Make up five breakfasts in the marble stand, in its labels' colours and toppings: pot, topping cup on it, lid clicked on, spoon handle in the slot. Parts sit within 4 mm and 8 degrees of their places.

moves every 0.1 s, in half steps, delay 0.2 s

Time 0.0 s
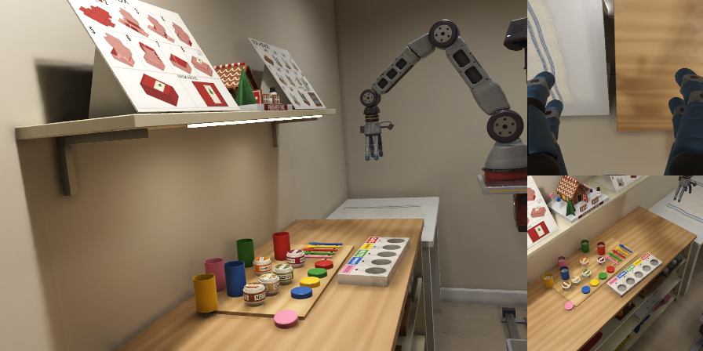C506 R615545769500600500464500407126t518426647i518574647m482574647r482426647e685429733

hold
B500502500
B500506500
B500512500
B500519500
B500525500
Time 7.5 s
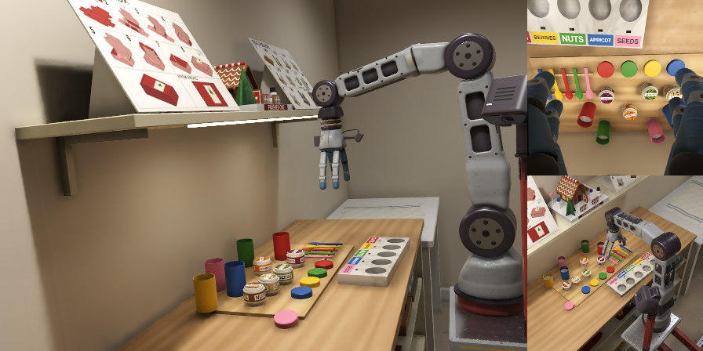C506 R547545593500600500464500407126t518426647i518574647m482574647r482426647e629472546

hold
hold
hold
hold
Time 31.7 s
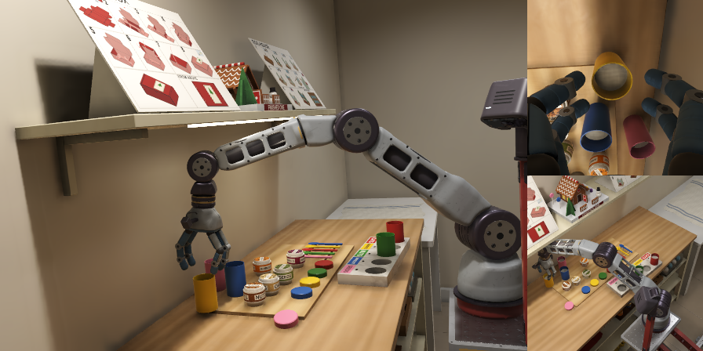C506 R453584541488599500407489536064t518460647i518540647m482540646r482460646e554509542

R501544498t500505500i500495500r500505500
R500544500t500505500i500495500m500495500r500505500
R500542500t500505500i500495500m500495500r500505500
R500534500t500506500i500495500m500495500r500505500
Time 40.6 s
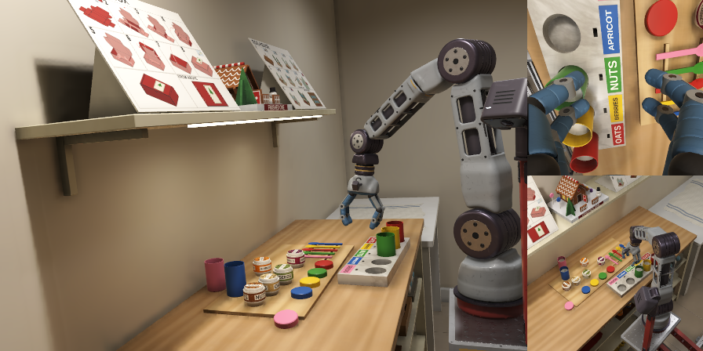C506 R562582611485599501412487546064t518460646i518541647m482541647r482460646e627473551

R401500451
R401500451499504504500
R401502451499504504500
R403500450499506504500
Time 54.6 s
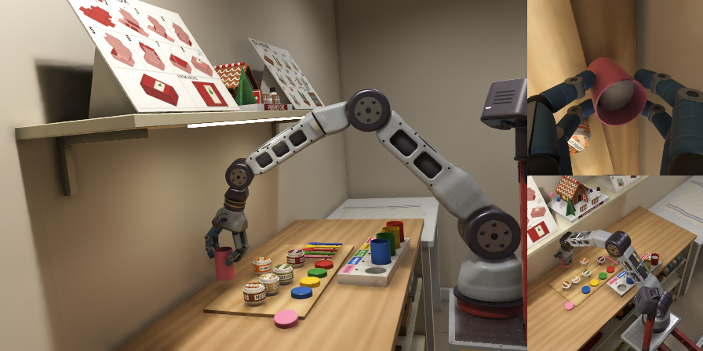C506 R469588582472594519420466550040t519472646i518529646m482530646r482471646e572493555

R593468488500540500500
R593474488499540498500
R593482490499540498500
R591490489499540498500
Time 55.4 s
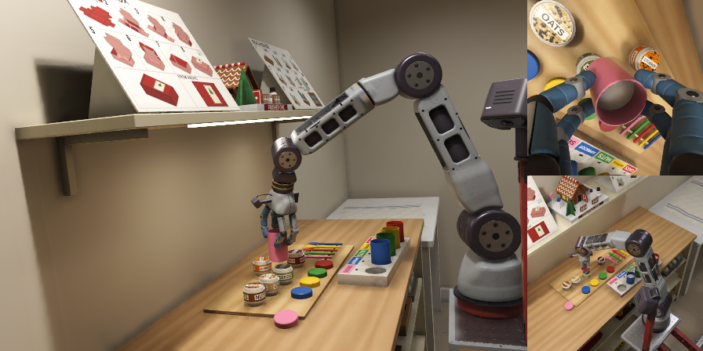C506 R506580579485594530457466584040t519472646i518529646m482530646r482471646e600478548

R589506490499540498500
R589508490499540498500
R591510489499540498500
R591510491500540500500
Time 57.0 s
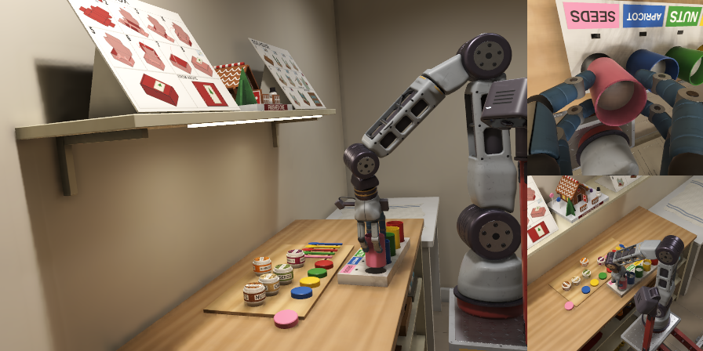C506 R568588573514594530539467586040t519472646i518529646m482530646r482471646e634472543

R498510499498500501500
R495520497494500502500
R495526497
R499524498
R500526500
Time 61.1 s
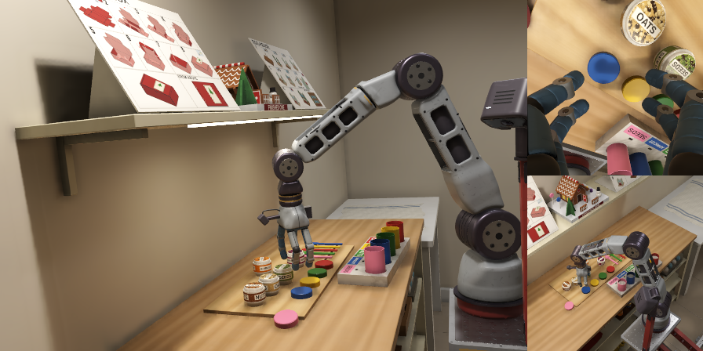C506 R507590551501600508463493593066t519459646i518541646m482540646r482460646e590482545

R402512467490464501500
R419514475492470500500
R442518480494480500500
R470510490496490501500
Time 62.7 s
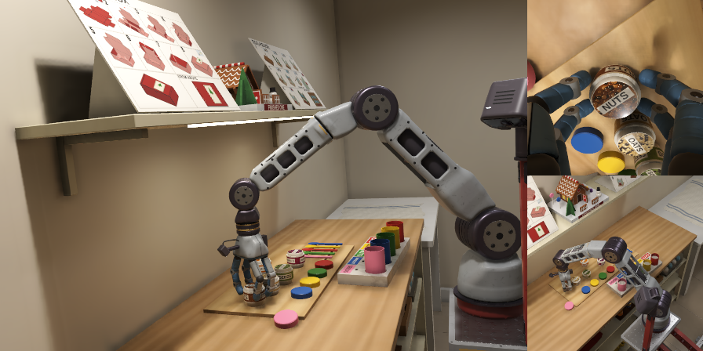C506 R483605543500600499438500578049t519468646i518532647m482532646r482468646e566497544

Rt500504500i500495500m500495500r500504500
Rt500499500i500495500m500501500r500504500
Rt500502500i500496499m500496499
Rt500506499i500491498m500491498r500508499
Rt500510497i500486496m500485496r500513496
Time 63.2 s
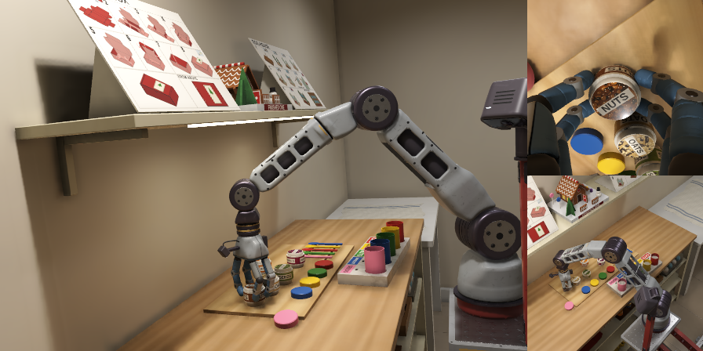C506 R483605543500600499438500578043t519470646i518529647m482530647r482471646e566497544

R499500498t500509498m500487497r500514497
hold
hold
hold
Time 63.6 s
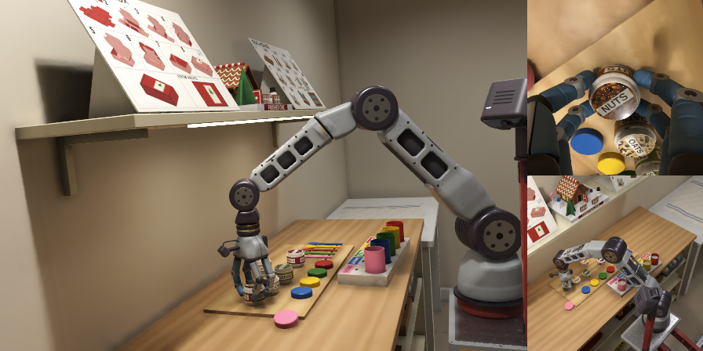C506 R483605543500600499438500578039t519472646i518527646m482527646r482472646e566497544

R502476501498498501500
R506450505
R516428512500498500500
R529428518502496499500
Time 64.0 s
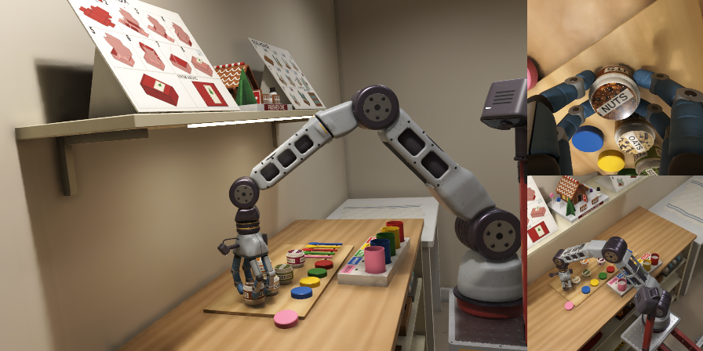C506 R484598543499600498437501577039t519472646i518527646m482527646r482472646e568495544

R549440529500494500500
R563464541500492500500
R578478551500490500500
R588486557499490498500
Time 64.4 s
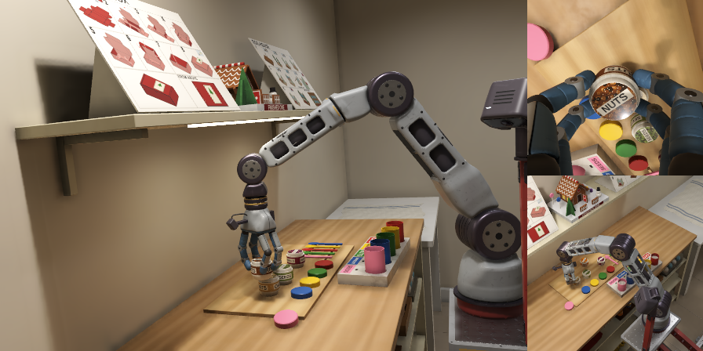C506 R493588549499600499434500575039t519472646i518527646m482527646r482472646e580487546

R593488559499488498500
R591490560502488499500
R591488560502488499500
R591488558501488498500
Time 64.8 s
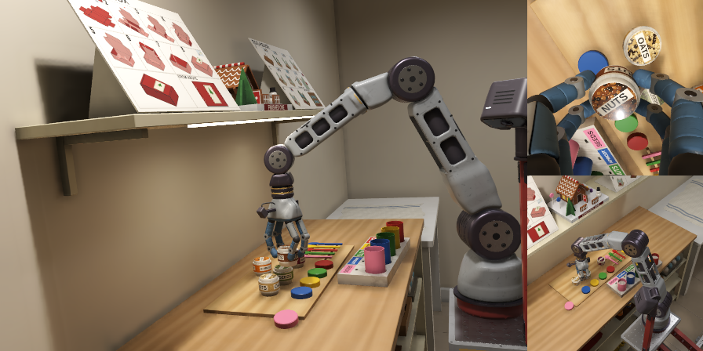C506 R512585562499600499428500569039t519472646i518527646m482527646r482472646e596480550

R591488560499488498500
R593490559499486498500
R593490559501486498500
R591488558502488499500
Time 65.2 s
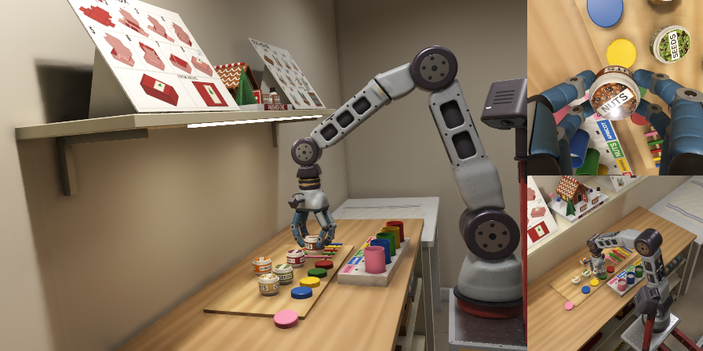C506 R531583575500600498422501562039t519472646i518527646m482527646r482472646e611475551

R591488560502488499500
R593490559501488498500
R591490560501488498500
R591490560499488498500
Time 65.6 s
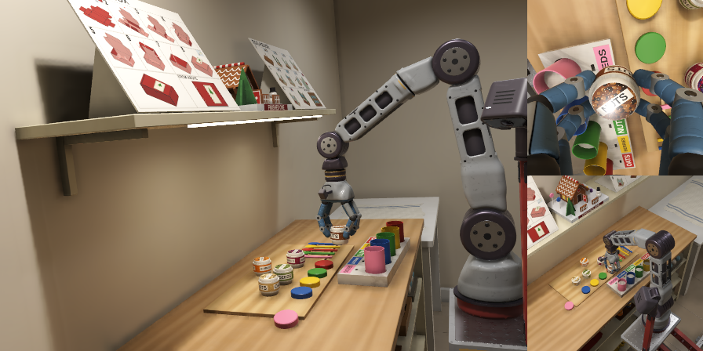C506 R551581587500600499416500554039t519472646i518527646m482527646r482472646e624473549

R591492560499488498500
R591498560502488499500
R589502559502488499500
R583506554501490498500
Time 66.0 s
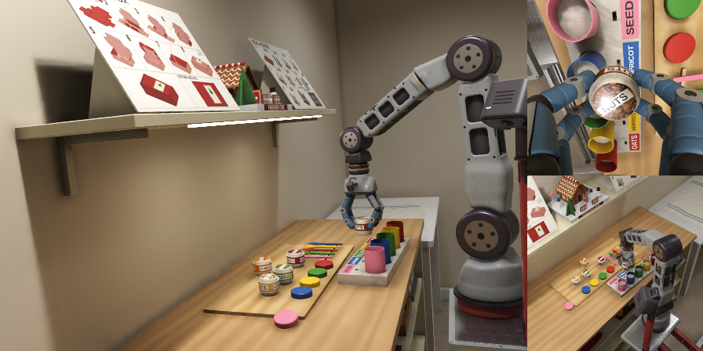C506 R570580600500600499412500547039t519472646i518527646m482527646r482472646e632472545

R561510542501492498500
R535514525
R514512512
hold
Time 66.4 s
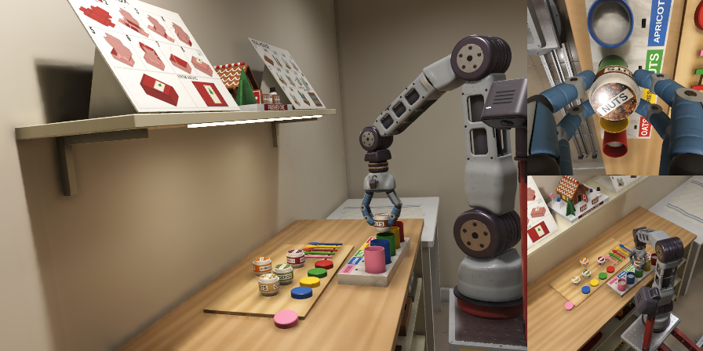C506 R584582609500600499409501541039t519472646i518527646m482527646r482472646e633472544

hold
hold
R500512500
R500526500501500498500
R500528500
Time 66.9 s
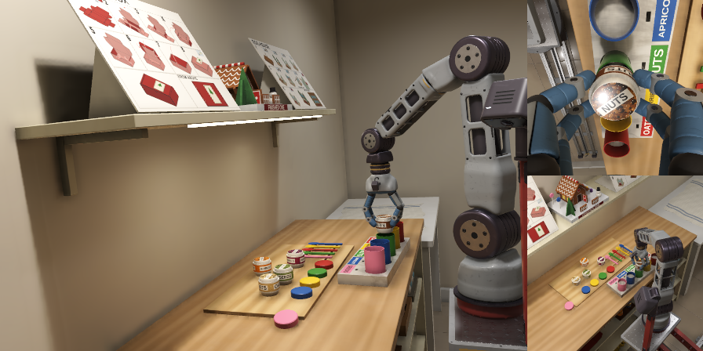C506 R584582609501600500409501542039t519472646i518527646m482527646r482472646e633472545

R500518500
R500508500
hold
hold
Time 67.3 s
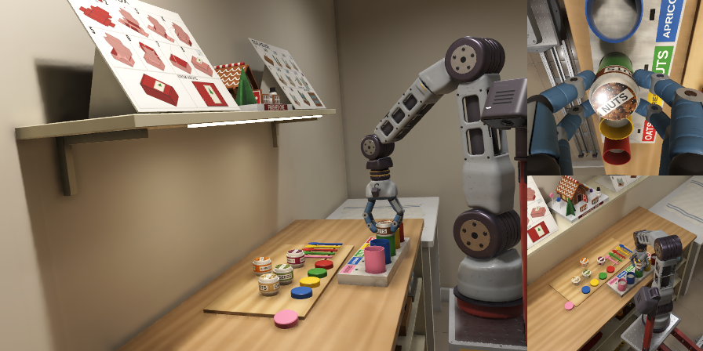C506 R584587609502600500409502542039t519472646i518527646m482527646r482472646e631472547

hold
Rt500504499i500494499m500494499r500507498
R500498500t500501500i500499500m500499500r500501500
Rt500499500i500501500m500501500r500499500
Rt500499500
Rt500499500i500501500m500501500r500499500
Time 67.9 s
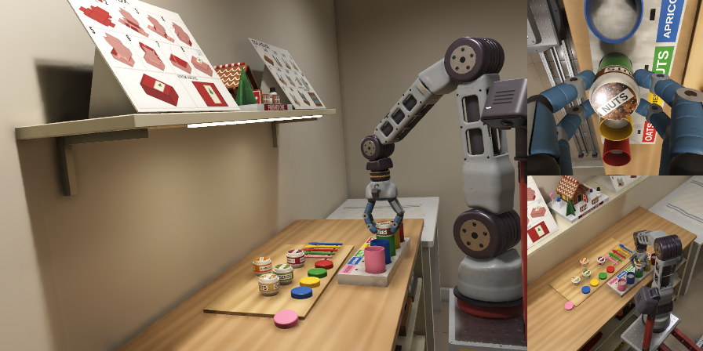C506 R584587609502600500409502542040t519471646i518528647m482528646r482472647e631472547

Rt500499500r500499500
Rt500495500i500505500m500505500r500495500
Rt500490500i500510500m500510500r500490500
Rt499489500i500512500m500512500r500489500
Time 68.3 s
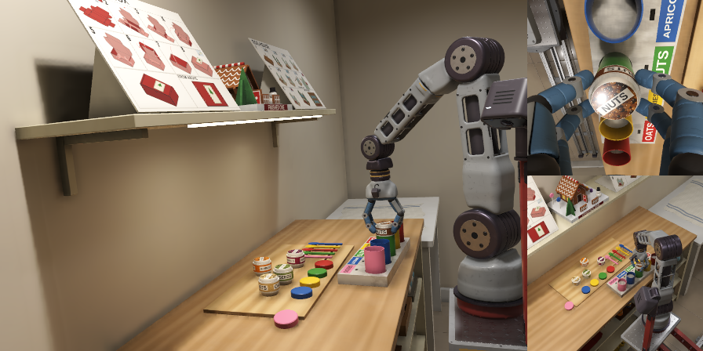C506 R584587609502600500409502542045t519469646i518530647m482530647r482469647e631472547

Rt499493500i500508500m500508500r500492500
hold
R500492500r500499500
R498476501
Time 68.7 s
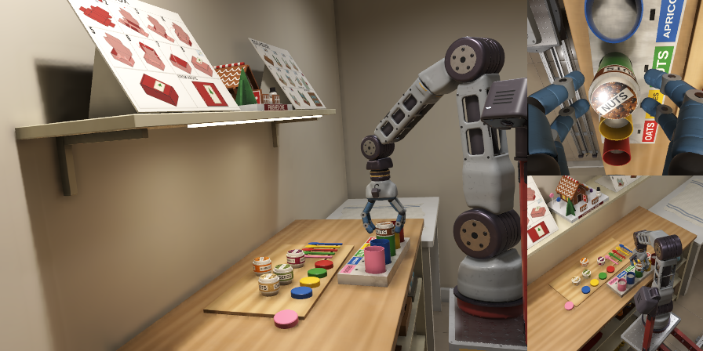C506 R584587609502600500409502542065t518459646i518540647m482540647r482459647e631472547

R494460500
R487452500
R472456498
R451470496498498501500
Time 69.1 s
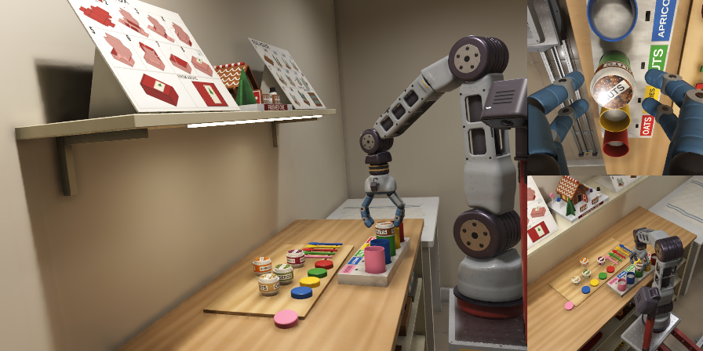C506 R583580609502600500409502542065t518459646i518540647m482540647r482459647e633472544

R427486495
R406498493500498500500
R393506493
R389516492501498502500
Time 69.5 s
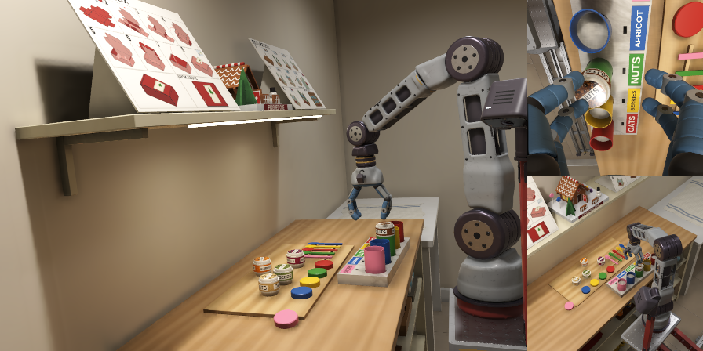C506 R569576608502600500409502541065t518459646i518540647m482540647r482459647e628473549

R389522492
R389524492499498502500
R391524492
R391524492501498502500
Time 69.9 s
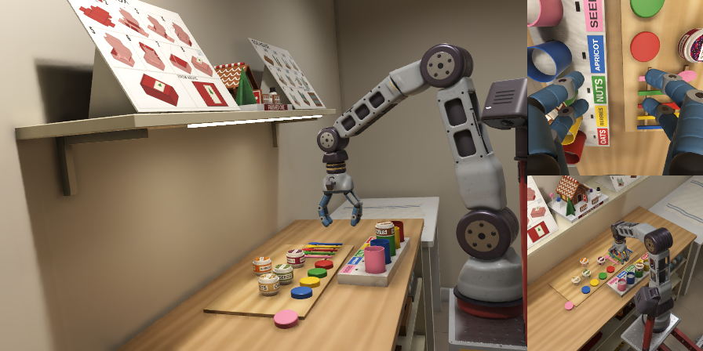C506 R545580606502600500408502539065t518459646i518540647m482540647r482459647e613475558

R391524492501498502500
R389524494501498502500
R389524494501498502500
R389524492499498502500
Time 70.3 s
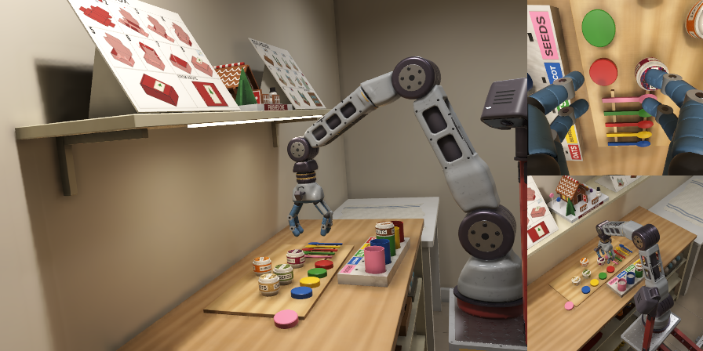C506 R522585605502600500408501538065t518459646i518540647m482540647r482459647e596481564

R391526492499498502500
R391526492501498502500
R404524494501498502500
R427524495501498502500
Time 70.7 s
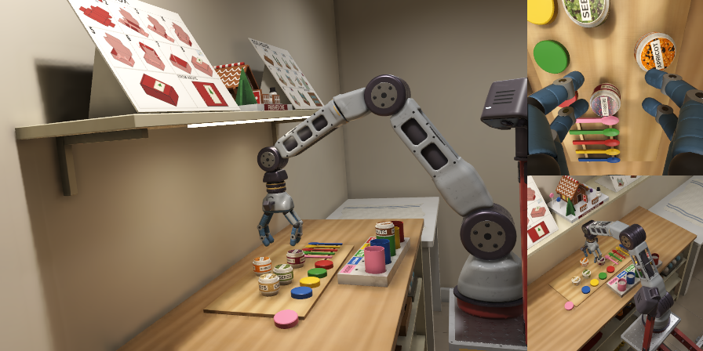C506 R498590603501600500407501537065t518459646i518540647m482540647r482459647e578492568

R455518497
hold
hold
R502500499
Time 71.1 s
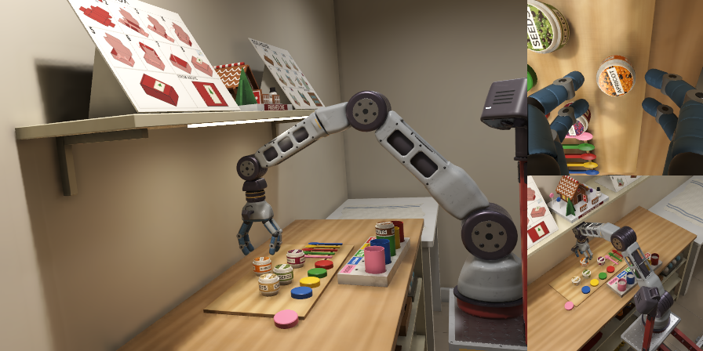C506 R487594602501600500407501536065t518459646i518540647m482540647r482459647e570498569

R500502500
hold
R500504500t500502500i500498500m500498500r500502500
R500518500t500505500i500495500m500495500r500505500
R501536498501500502500
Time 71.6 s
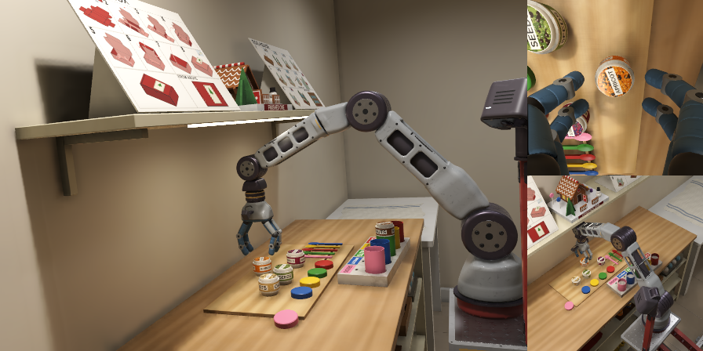C506 R487594602500600500407500536065t518459646i518540647m482540647r482459647e570498569

R501544498t500505500i500495500m500495500r500505500
R500540500t500505500i500495500m500495500r500505500
R498532501t500505500i500495500m500495500r500505500
R500524500t500505500i500495500m500495500r500505500
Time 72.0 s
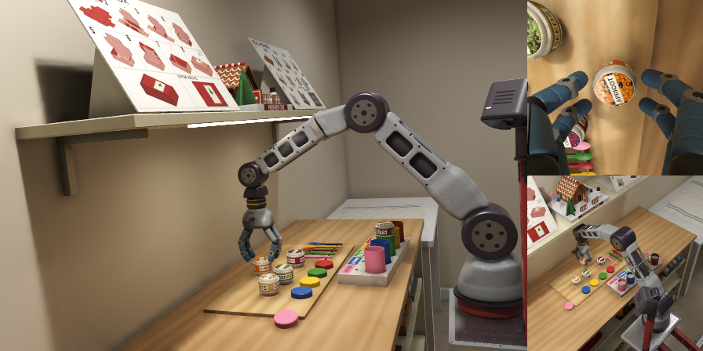C506 R487602602499600500407499536053t518465647i518535647m482535647r482465647e568500570

Rt500505500i500495500m500495500r500505500
R502506499t500505500i500495500m500495500r500505500
Rt500505500i500495500m500495500r500505500
R500500500t501500500i500499500m500500499r500502500
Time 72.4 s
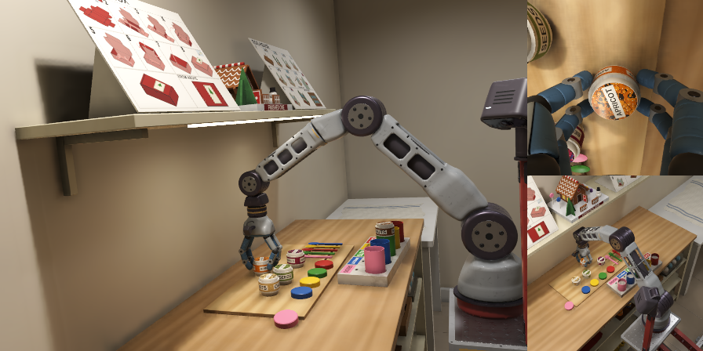C506 R488605601499600500407499536042t518471647i518529647m482530647r482470647e567500570

Rt500503499i500494499m500494499r500505499
Rt500507498i500489497m500489497r500510497
R500496500t500510497i500485496m500485496r500514496
R506482500i500487496
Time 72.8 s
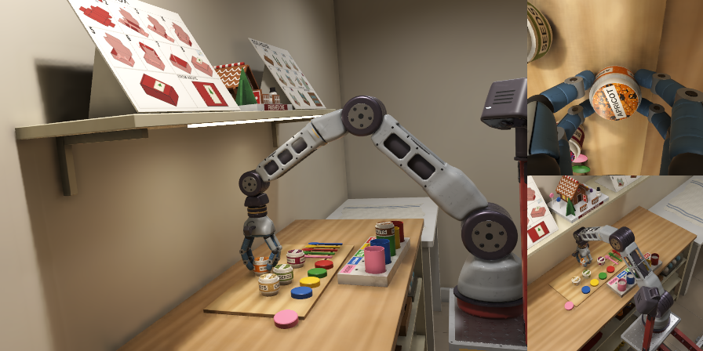C506 R488605601499600500407499536040t518472646i518528647m482529646r482472647e567501570

R514464498m500487497
R534454496
R555452494500502500500i500488497
R579452491
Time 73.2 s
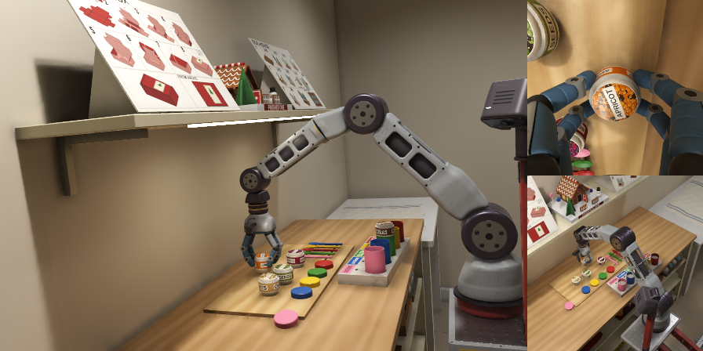C506 R490600601499600500407499536037t519473646i518527646m482527646r482472646e571497569

R593456488
R598462487499502498500
R600468486
R603474487499502498500
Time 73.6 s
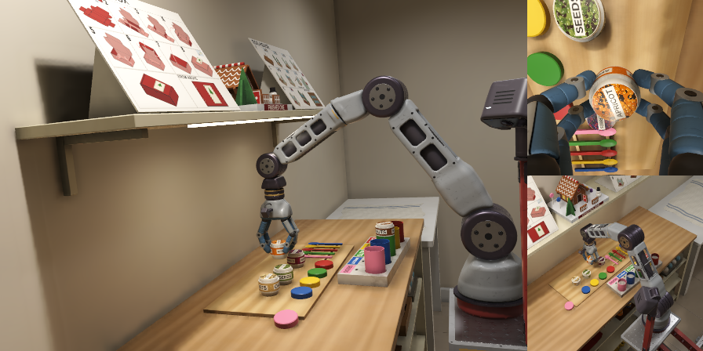C506 R507591599499600501407499537037t519473646i518527646m482527646r482472646e587485564

R605478489500502500500
R607482486500502500500
R607480486
R605480487499502498500
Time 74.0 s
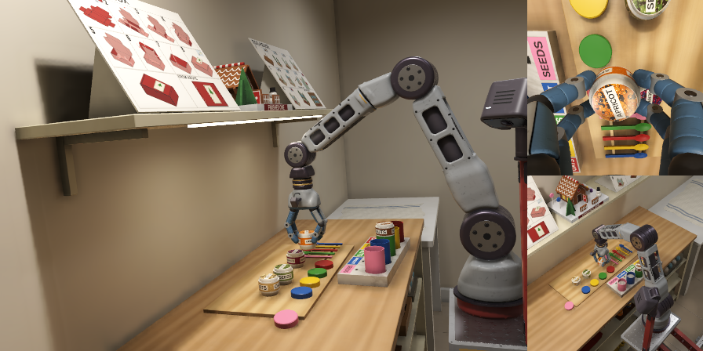C506 R529586597499600500408499538037t519473646i518527646m482527646r482472646e606477558

R605480487499504498500
R607482486
R607484486
R603490487499502498500
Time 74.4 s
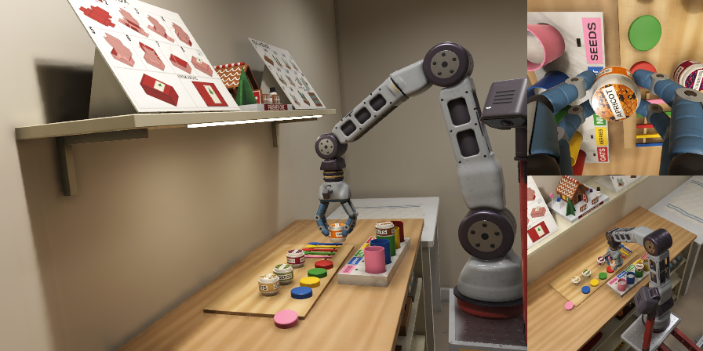C506 R551582594499600500408499540037t519473646i518527646m482527646r482472646e625473549

R595498488
R570508491
R544514495
R518512499
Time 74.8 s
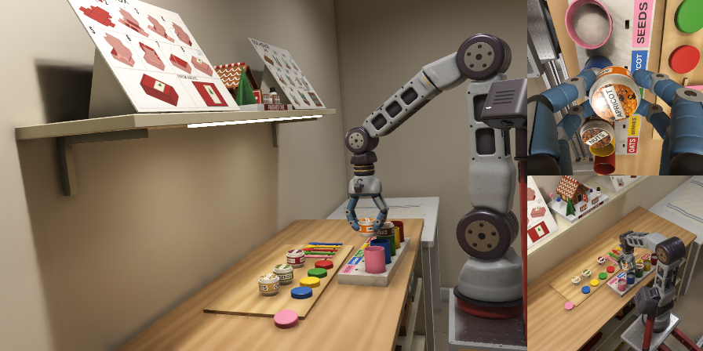C506 R572580592499600500409499541037t519473646i518527646m482527646r482472646e639473539

hold
hold
hold
R500504500499500498500
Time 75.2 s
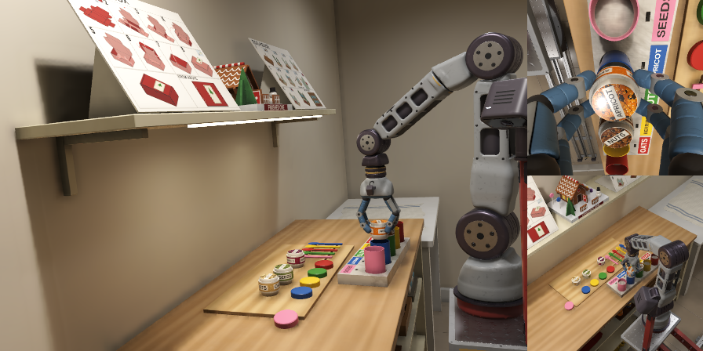C506 R576582591500600500409500541037t519473646i518527646m482527646r482472646e639473539

R500510500
R498516501499500498500
R499520498
R499522498
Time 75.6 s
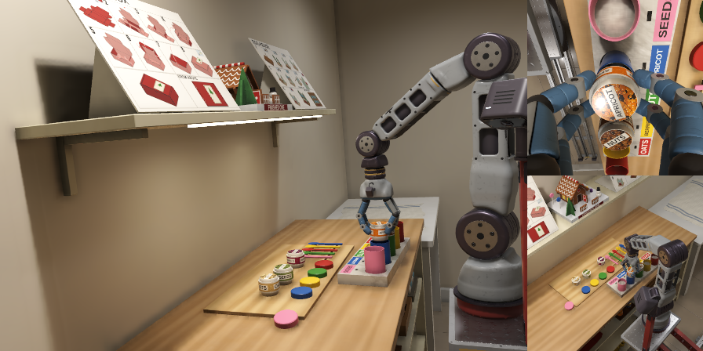C506 R576584591501600500409501541037t519473646i518527646m482527646r482472646e638473540

R500518500
hold
hold
R500500500t499508498i501488497m501488497r501513496
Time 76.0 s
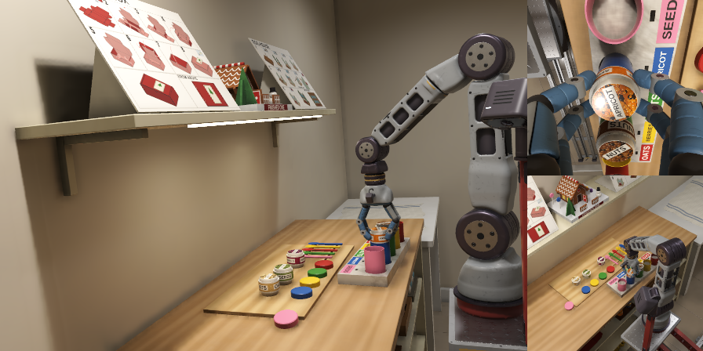C506 R576588591501600500409501541037t519473646i518527646m482527646r482472646e636472542

Ri501488497m501488497r501513496
Rt500506499i501491498m501491498r501510498
Rt500502500i500497500m500497500r500503500
R500498500t501500500i500501500m500501500r500499500
Rt500499500
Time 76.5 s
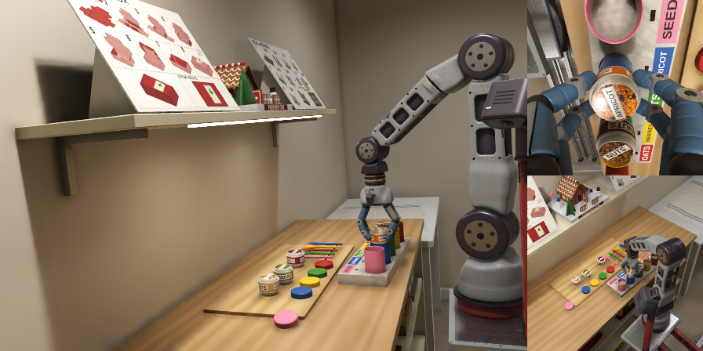C506 R576588591501600500409501541038t518473646i518527646m482527646r482472646e636472541

Ri500501500r500499500
Rt500499500m500501500r500499500
Rt500497500i500503500m500503500r500497500
Rt500493500i500508500m500507500r500493500
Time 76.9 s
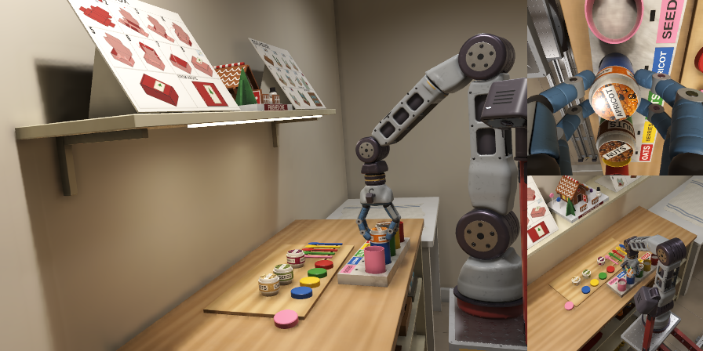C506 R576587591501600500409501541041t519471646i518529646m482529646r482470647e636472541

Rt500489500i500512500m500511500r500490500
Rr500491500
hold
hold
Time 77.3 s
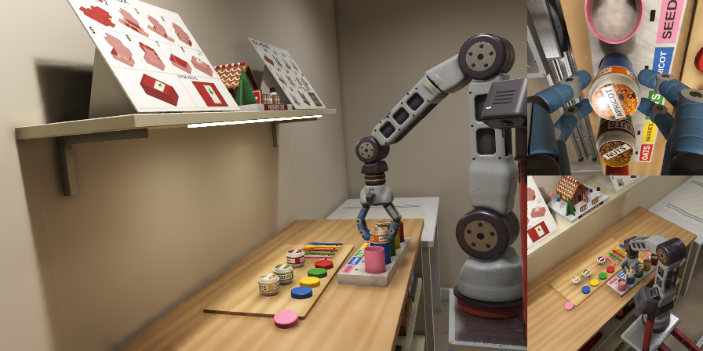C506 R576587591501600500409501541058t519463647i518537647m482537646r482463647e636472541

R500492500
R500476500
R496462499
R489452499
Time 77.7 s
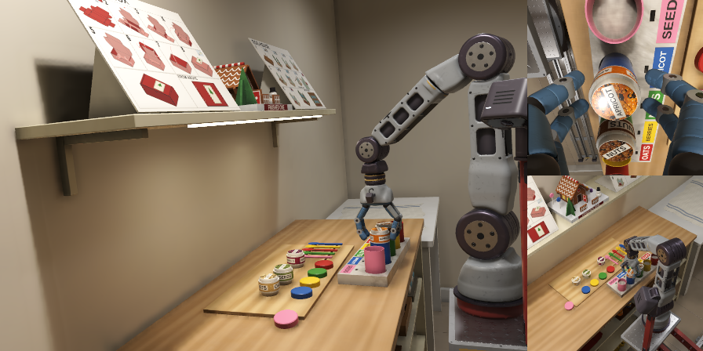C506 R576585591501600500409501541065t519460646i518541647m482541646r482459647e637473540

R478456496
R463466495
R441482491
R419494487500498500500
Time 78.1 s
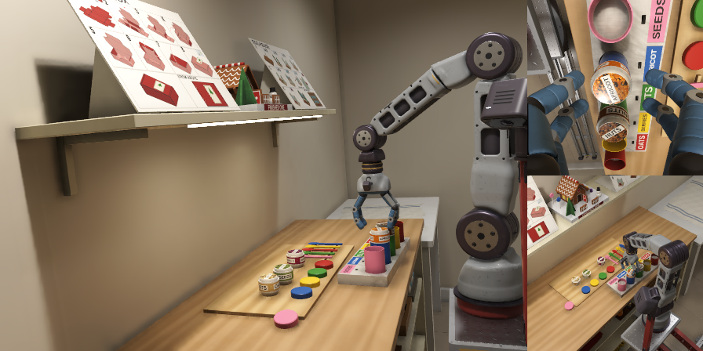C506 R572577591501600500409501541065t519460646i518541647m482541646r482459647e639473540

R405506483
R403516484500498500500
R405524483501498502500
R403528484499498502500
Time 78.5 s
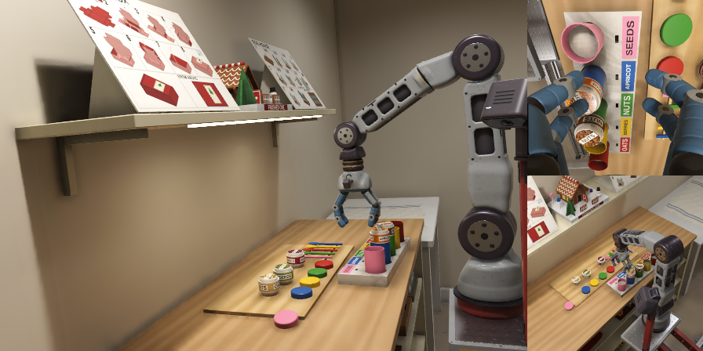C506 R553577587502600500408501540065t519460646i518541647m482541646r482459647e627473547

R403530484499498502500
R403530484501496502500
R403530484
R403530484
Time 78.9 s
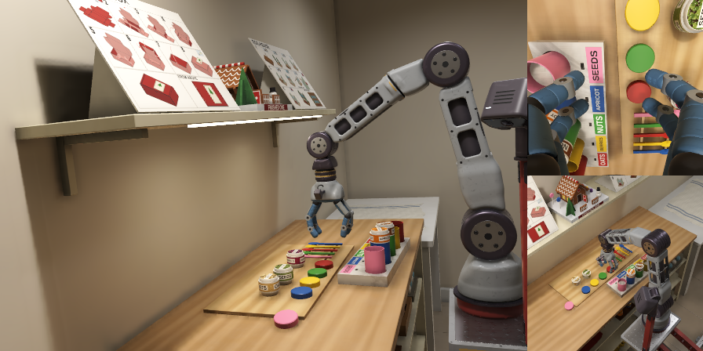C506 R535582584501600500408501539065t519460646i518541647m482541646r482459647e609476553

R405530483498498501500
R405530483
R417532488501498502500
R438528490
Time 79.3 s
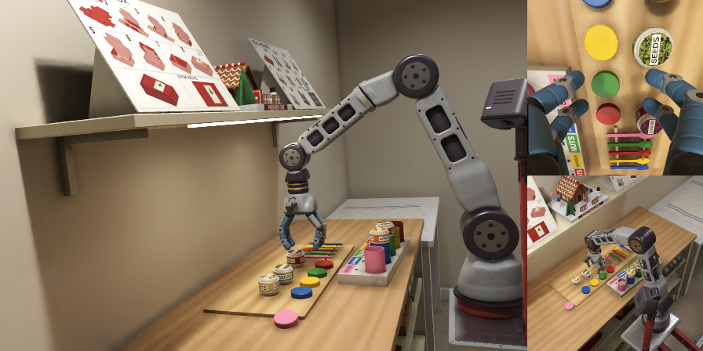C506 R514589580501600500407501537065t519460646i518541647m482541646r482459647e591482556

R465518494
R487508498
hold
R500500500
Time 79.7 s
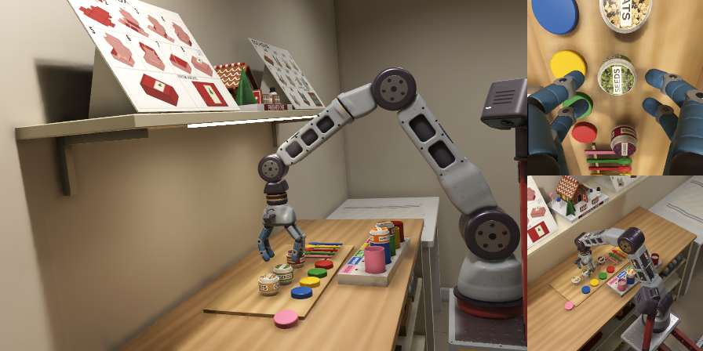C506 R503594578501600500407501537065t519460646i518541647m482541646r482459647e583486557

Rm500499500
R500512500498498501500t500504500i500496500m500496500r500504500
R500530500t500505500i500495500m500495500r500505500
R500544500i500495500m500495500r500505500
